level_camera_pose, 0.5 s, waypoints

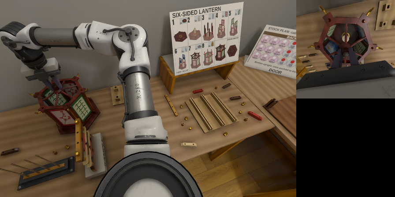R -400 437 407, 0 100 0, 93 0 37, 21. Base. Head 0 52. Camera 680, 0 79 62, 100 0 0
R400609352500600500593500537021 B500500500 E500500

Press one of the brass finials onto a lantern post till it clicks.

R400609352500600499592500538037 E500499
